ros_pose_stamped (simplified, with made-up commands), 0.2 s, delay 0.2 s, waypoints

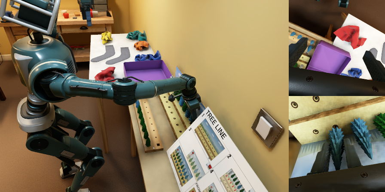R 632 -433 100, 30 -10 -95, 26 97 -2, 28. L 269 103 445, 0 0 -100, 0 100 0, 110. Base. Camera 86 -974 758, 35 71 -61, 90 -42 3
right_pose: {position: {x: 0.6322, y: -0.4332, z: 0.1003}, orientation: {x: 0.127, y: 0.979, z: -0.030, w: 0.157}}
right_gripper: {position: 0.0275}
left_pose: {position: {x: 0.2694, y: 0.1033, z: 0.4455}, orientation: {x: 0.001, y: -1.000, z: 0.001, w: 0.000}}
left_gripper: {position: 0.1100}
base: {forward: 0.0000, left: 0.0000, turn_left: 0.000}

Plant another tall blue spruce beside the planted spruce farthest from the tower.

right_pose: {position: {x: 0.6320, y: -0.4354, z: 0.0886}, orientation: {x: 0.125, y: 0.979, z: -0.030, w: 0.156}}
right_gripper: {position: 0.0258}
left_pose: {position: {x: 0.2696, y: 0.1035, z: 0.4457}, orientation: {x: 0.001, y: -1.000, z: 0.001, w: 0.000}}
base: {forward: 0.0003, left: 0.0004, turn_left: 0.000}
